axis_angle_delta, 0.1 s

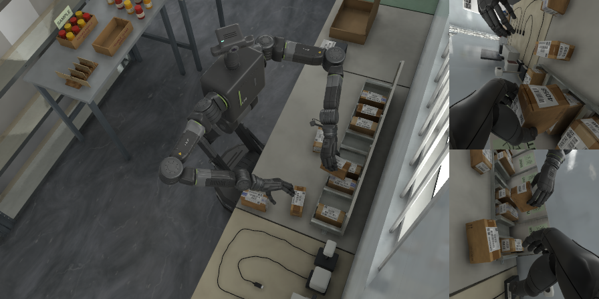R 451 -298 193, 56 -9 -82, 43 88 19, 69, tips 15 5 124, 21 89 125, 4 89 125, -12 90 121, -27 91 109. L 555 -23 194, 58 2 -81, -3 100 0, 52, tips 15 -12 125, 21 -79 125, 4 -79 126, -13 -79 121, -28 -90 109. Base. Camera 862 -909 1888, -39 34 -86, 79 60 -12

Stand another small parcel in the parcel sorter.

right position: 0.0 0.0 0.0; rotation: -0.26 -0.72 0.65 0.1; gripper: 6.9; thumb: 0.0 0.0 0.0; index: 0.0 0.0 0.0; middle: 0.0 -0.1 0.0; ring: 0.0 0.0 0.0; little: -0.1 0.0 0.0
left position: 2.7 -5.2 -0.6; rotation: 0.04 -0.08 1.00 5.0; gripper: 3.7; thumb: -0.1 -1.3 -0.1; index: 0.0 0.7 -0.1; middle: 0.0 0.4 0.0; ring: 0.0 0.3 0.0; little: 0.0 0.0 0.0
base: 0.0 0.0 0.0
